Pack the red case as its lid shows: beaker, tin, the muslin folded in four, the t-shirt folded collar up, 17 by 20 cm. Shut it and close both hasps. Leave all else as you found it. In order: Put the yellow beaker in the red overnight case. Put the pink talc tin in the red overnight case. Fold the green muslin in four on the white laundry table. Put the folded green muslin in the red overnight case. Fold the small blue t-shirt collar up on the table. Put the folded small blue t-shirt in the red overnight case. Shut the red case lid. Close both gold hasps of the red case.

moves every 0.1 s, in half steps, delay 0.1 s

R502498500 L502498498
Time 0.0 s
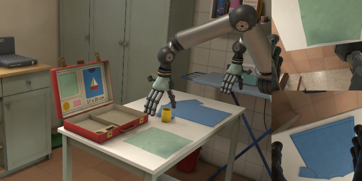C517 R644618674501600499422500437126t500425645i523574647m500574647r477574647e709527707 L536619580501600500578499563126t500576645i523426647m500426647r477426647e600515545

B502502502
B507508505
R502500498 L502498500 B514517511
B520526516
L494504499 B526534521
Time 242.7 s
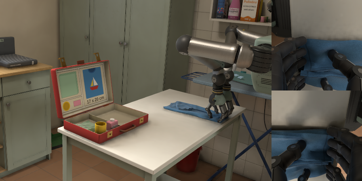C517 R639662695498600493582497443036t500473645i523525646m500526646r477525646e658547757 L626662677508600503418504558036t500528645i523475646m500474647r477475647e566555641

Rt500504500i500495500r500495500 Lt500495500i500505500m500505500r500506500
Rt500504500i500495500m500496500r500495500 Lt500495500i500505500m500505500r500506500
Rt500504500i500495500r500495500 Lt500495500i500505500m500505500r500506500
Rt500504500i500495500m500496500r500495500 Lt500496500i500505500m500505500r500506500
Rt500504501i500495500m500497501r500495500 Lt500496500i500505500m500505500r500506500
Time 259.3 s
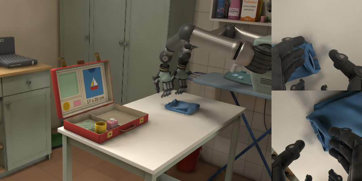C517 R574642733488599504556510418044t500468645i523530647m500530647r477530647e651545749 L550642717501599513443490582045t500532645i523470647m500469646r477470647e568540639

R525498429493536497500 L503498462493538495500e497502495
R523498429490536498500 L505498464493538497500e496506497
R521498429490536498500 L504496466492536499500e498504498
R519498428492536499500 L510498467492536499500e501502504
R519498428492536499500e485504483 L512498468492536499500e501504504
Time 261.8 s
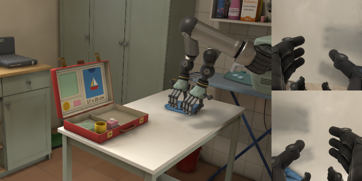C517 R585646651475597495420477445044t500468645i523530647m500530647r477530647e633558718 L570646675484597480581524553045t500532645i523470647m500469646r477470647e568532632

hold
hold
hold
L504498499
B499503496
B499507488
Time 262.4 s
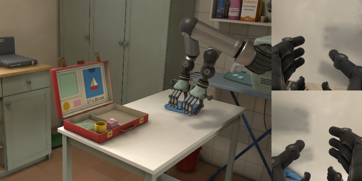C517 R585646651475597495420476445044t500468645i523530647m500530647r477530647e633558718 L570646676484597480581524553045t500532645i523470647m500469646r477470647e567532632

B498512478
B497517470
B495522462
B495526455
B494530448
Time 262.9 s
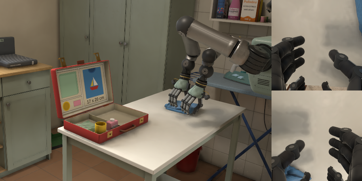C517 R583646655475597498414476455044t500468645i523530647m500530647r477530647e639558716 L571646681482597482587524543045t500532645i523470647m500469646r477470647e563532639

B494535441
R502500500 B494538435
B494540430
B493543426
B493545422
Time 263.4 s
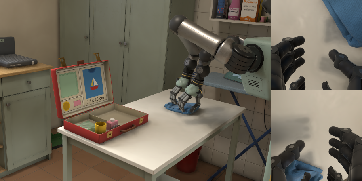C517 R579646665475597504405476478044t500468645i523530647m500530647r477530647e649558710 L574646693478597487595524520045t500532645i523470647m500469646r477470647e556532654

B493546420
B493547419
B493548418
B493548418
B493547420
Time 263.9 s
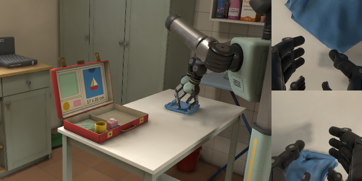C517 R578646677477597512403476508044t500468645i523530647m500530647r477530647e658558699 L582646705475597494597524490045t500532645i523470647m500469646r477470647e553532673

B493545421
B493543425
B494540430
B494538435
B494535440
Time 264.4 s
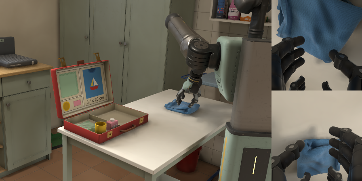C517 R580646688482597518409476534044t500468645i523530647m500530647r477530647e664558687 L592646714475597501590524464045t500532645i523470647m500469646r477470647e555532691

B494531446
B495527454
B496522462
B497518469
B498512478
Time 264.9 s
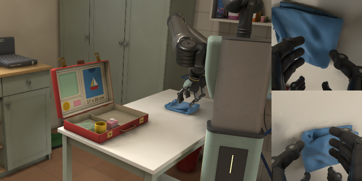C517 R583646694485597520416477548044t500468645i523530647m500530647r477530647e665558679 L599646718475597506583524450045t500532645i523470647m500469646r477470647e559532702

B498507487
B499503495
hold
L500498498
hold
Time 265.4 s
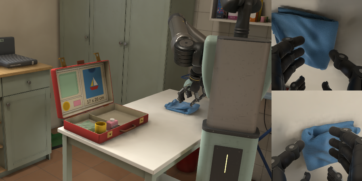C517 R584646694485597521417476550044t500468645i523530647m500530647r477530647e665558678 L600646718476597506582524448045t500532645i523470647m500469646r477470647e560532703

hold
hold
hold
R506500499 L504500499
R509502504 L508502500
R513504506500502500500 L514506501500502502500
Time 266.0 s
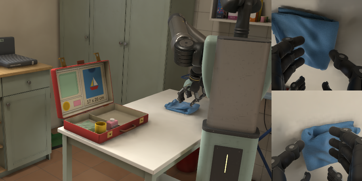C517 R584646695485597521417477550044t500468645i523530647m500530647r477530647e666558678 L600646718476597506582524448045t500532645i523470647m500469646r477470647e560532703

R517504509 L516508501
R521508510500504500500 L518512501498502502500
R524512513 L522516502498504502500
R524516513502502500500 L520520504
R520520512502502500500 L516522503500502502500
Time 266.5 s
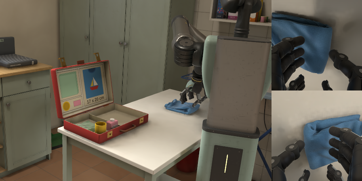C517 R589649699486597521418477552044t500468645i523530647m500530647r477530647e670560679 L605650720474596505580524445045t500532645i523470647m500469646r477470647e567535704

R513524508 L508524501
R509528506 L504526501
R506530503 L502526500500500500500
R506530501 L502526500
R504526499502502500500 L502524500
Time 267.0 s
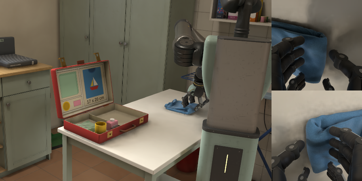C517 R592657701486597522418476553044t500468645i523530647m500530647r477530647e671565679 L607658721473596505580525445045t500532645i523470647m500469646r477470647e570541706

R502522498 L502518498500500500500
R500516498 L500512498
R500510498 L500508498
L500504498
hold
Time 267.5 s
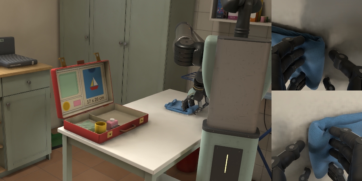C517 R592661701487597522419476553044t500469644i523531647m500530647r477530647e671567679 L607661721474596505580524445044t500531644i523470647m500469646r477470647e571543706

R500506500t500498501
Lt500502501
Rt500500501i500498500m500498500r500498500 Lt500500501i500502500m500501500r500502500
R500502500t500504501i500495500m500495500r500495500 Lt500496501i500505500m500505500r500505500
Lr500505500
Ri500495500m500495500r500495500 L498502500t500496500i500505500m500505500r500505500
Rt500504500i500495500m500495500r500495500 Lt500496500i500505500m500505500r500505500
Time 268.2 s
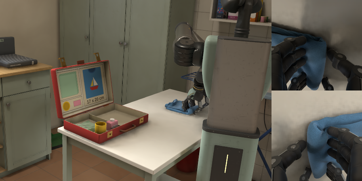C517 R592661701487597522419477554036t500473645i523526647m500526647r477526647e671567679 L607662721474596504580524445036t500527645i523474647m500474646r477474647e571543706

Rt500505500i500494500m500495500r500495500 Lt500495500i500505500m500505500r500505500
Ri500494500m500495500r500495500 Li500505500m500505500r500505500
R500502498t500504500i500494500m500495500r500495500 L500502498t500496500i500505500m500505500r500505500
Rt500504500i500494500m500495500r500495500 Lt500496500i500505500m500505500r500505500
Rt500504501i500494500m500494500r500495500 Lt500496500i500505500m500505500r500505500
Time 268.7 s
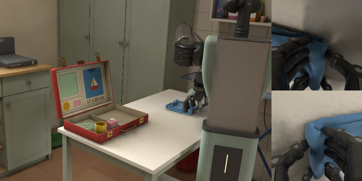C517 R592662701486596522419476553024t500478644i523519647m500520647r477520647e671567679 L607662721474596504580524445025t500522644i523480647m500480647r477480647e571544706

R500502498i500494500m500494500r500495500 L500502498i500506500m500505500r500506500
Rt500504501i500494500m500494500r500495500 Lt500496501i500506500m500505500r500506500
Rt500505500i500494500m500494500r500495500 Lt500496501i500506500m500505500r500506500
Rt500506500i500493500m500494500r500494500 L500502498t500496500i500507499m500506499r500506499
R500504498t500506499i500493499m500493499r500494499 Lt500495499i500507499m500506499r500507499
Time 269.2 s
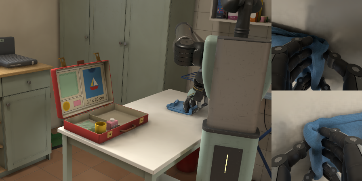C517 R592662701486596523419476553014t500483645i523512648m500514648r477514647e671568679 L607662721473596505580525445016t500518645i523485647m500484647r477486647e571544706

Rt500506500i500492499m500493499r500494500 L500504498t500494499i500507499m500506499r500507499
Rt500506500i500492499m500492499r500494500 Lm500506500
Rt500506499m500495499r500494499 Lt500499500i500507500r500507500
Rt500501499m500498499r500492499 L503504496i500502499m500507499r500507499
Ri500497499r500492499 Lm500508499r500508499
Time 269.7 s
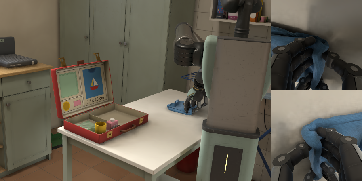C517 R592661701486596523419475553008t500486646i523508648m500512648r477509648e671568679 L607662721473596505580525445013t500518646i523488648m500487648r477490648e571544706

L503504496r500503498
Rt500503499i500496498m500497499r500497498 Lt500494498i500506499m500505498r500505498
R503502496t500509497i500493497m500495498r500495497 L503502496t500489496i500508498m500507497r500507497
Rt500513495i500491496m500492497r500493496 Lt500484494i500510497m500509496r500510496
R503500496t500516493i500490496m500491496r500491496 L503500496
Rt500514494m500491497
